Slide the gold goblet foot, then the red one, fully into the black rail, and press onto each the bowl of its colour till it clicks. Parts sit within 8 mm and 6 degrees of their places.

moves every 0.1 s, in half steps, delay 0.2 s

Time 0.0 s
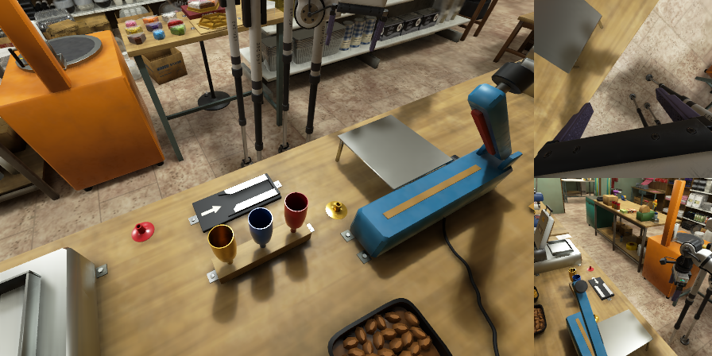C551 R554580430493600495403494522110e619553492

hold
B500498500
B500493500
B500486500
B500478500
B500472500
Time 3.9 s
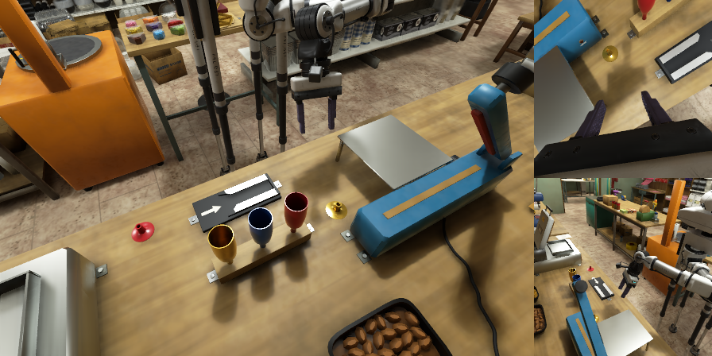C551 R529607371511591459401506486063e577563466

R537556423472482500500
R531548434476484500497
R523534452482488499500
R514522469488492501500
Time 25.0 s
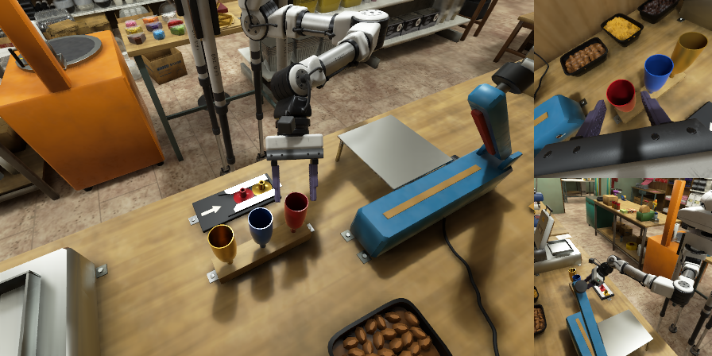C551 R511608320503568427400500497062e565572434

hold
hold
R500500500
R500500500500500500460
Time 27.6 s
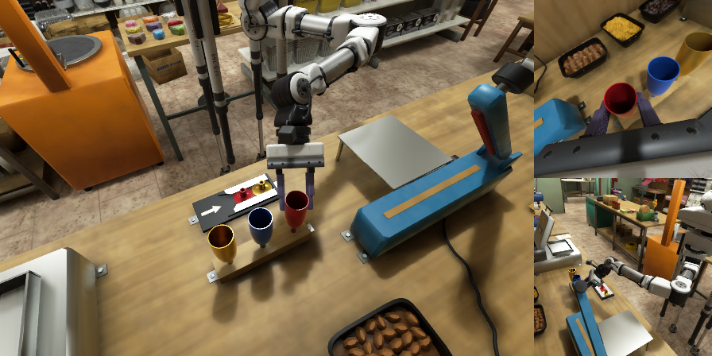C551 R511609317503568427400501496045e564573432

R505436484
R507450481
R505468484
R503484492
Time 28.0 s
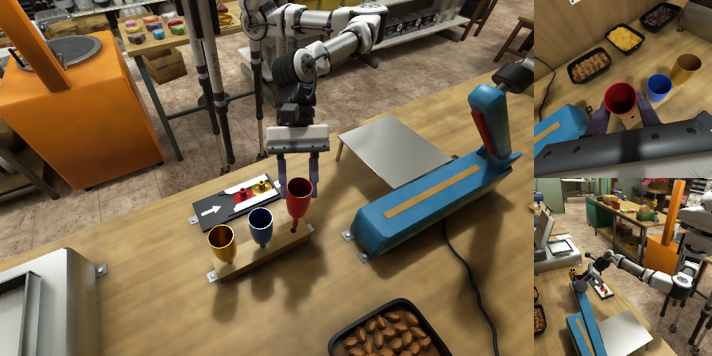C551 R511597316503568427400500496045e562567431

hold
hold
hold
hold
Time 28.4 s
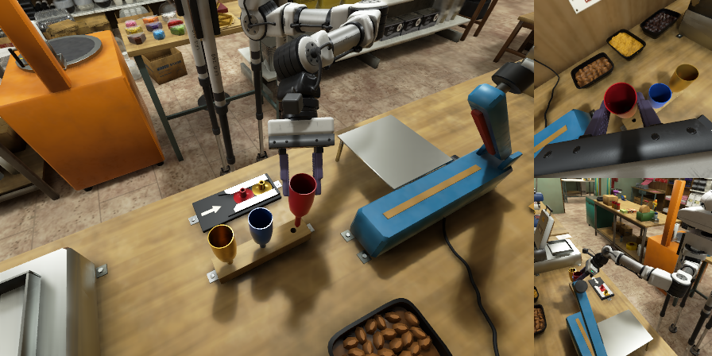C551 R512592314503568427400501496045e561565430

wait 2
R492500507500502500500
R483500515
R466498531500504500500
R451498546500506500500e503486508
R434498559502508500500
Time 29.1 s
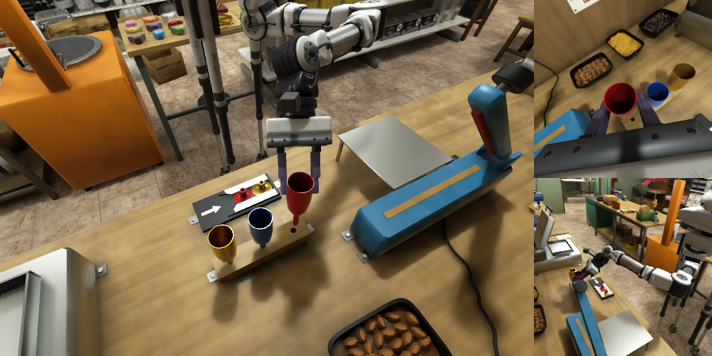C551 R510592315502568427400500497045e561565430

R425498568502508500500
R421496572502508500500
R421496572500508500500
R429496565500508500500
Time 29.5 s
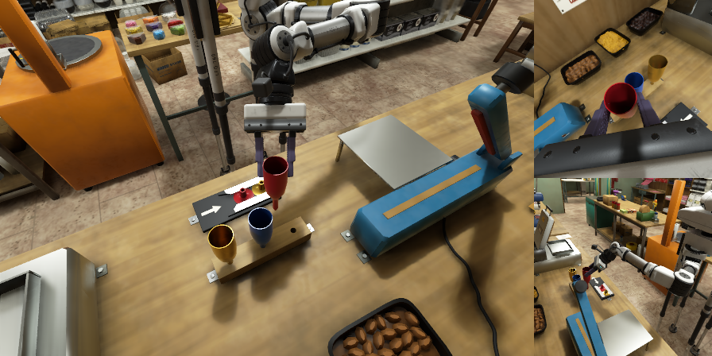C551 R498592326499568427400501502045e562562432

R440498555502508500500
R457500539
R472500524
R487498511500502500500
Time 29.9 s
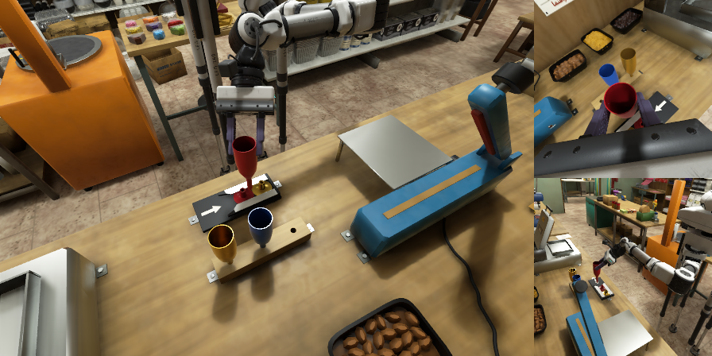C551 R484591339495569427400501507045e561560432

hold
R500500500
hold
hold
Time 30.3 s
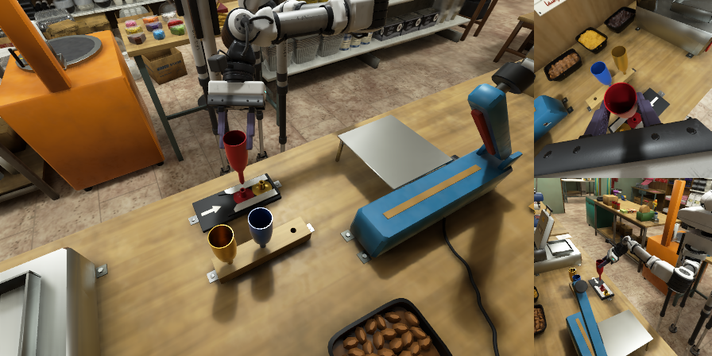C551 R480591342494569428400501509045e560559431

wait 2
R498510506
R495522512
R493532517498498500500
R493538517
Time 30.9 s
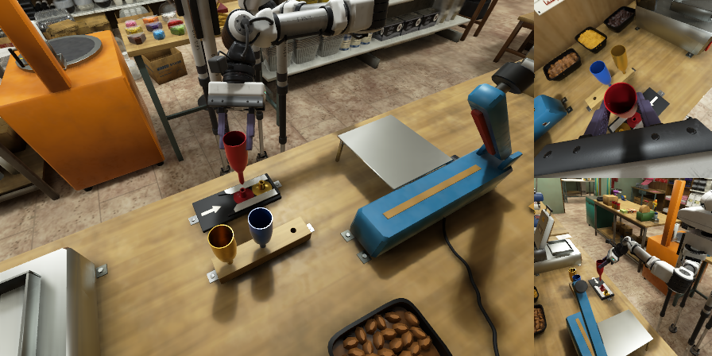C551 R480593343494569428400501509045e560559431

R497538512
R498534506
R500528500
R498522500
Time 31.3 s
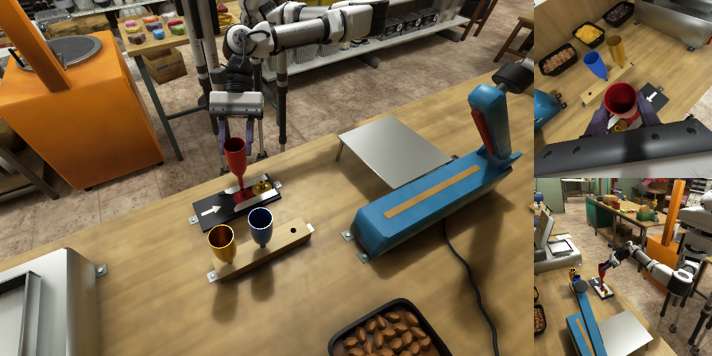C551 R479600346495568427400501508045e561562431

R500518500
R500516500
R500510500
hold
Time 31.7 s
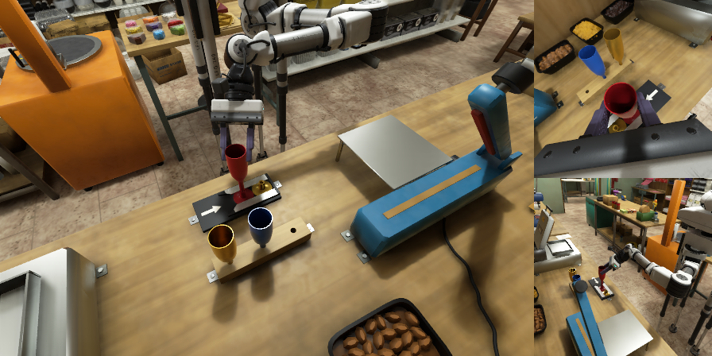C551 R479604346495568427400501508045e561565430

hold
hold
R500510500e502498502
R500516500
R500522500
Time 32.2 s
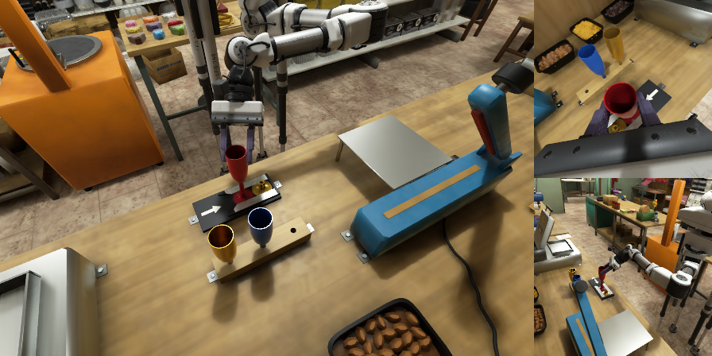C551 R479605346495568427400501508045e562566430

R500528500
hold
hold
hold
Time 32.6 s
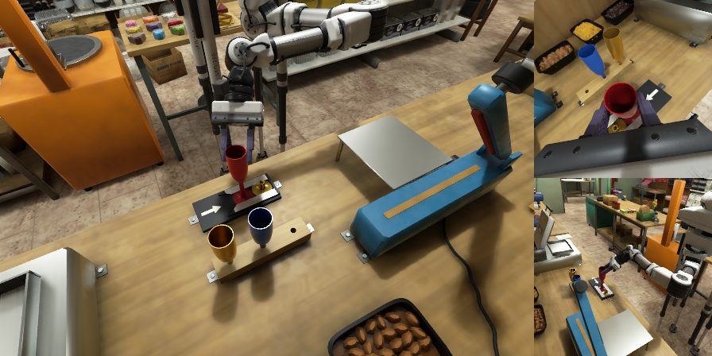C551 R479605346495567426400501508045e562565431

R500518496
R500508496
R500500496
R500492498
R500490500
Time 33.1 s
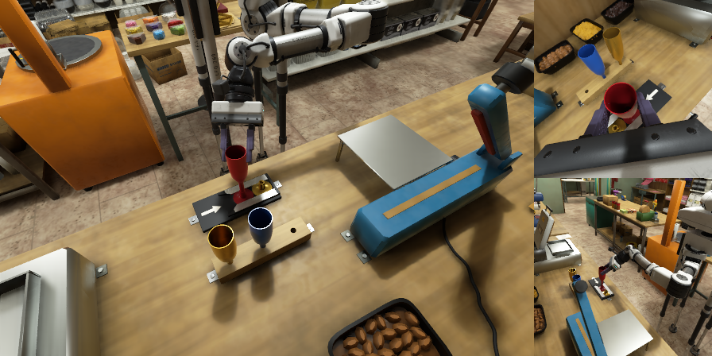C551 R479605346495568427400501508045e562565431

hold
hold
R500500502
R500504502500500500513
hold
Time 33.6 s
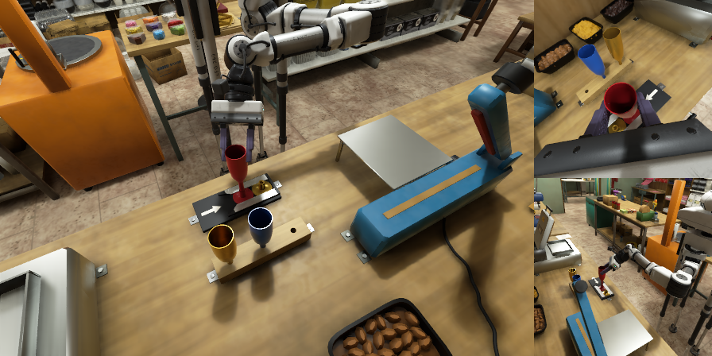C551 R479604346495569427400501508045e561565430

R502504500
hold
R500502500
hold
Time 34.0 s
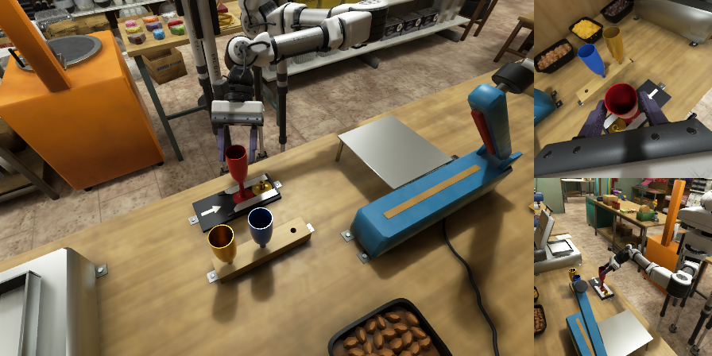C551 R479605346495569427400501508058e562565431

hold
R501494508
R501484518
R504466534
R503450542
R504432534500494500500
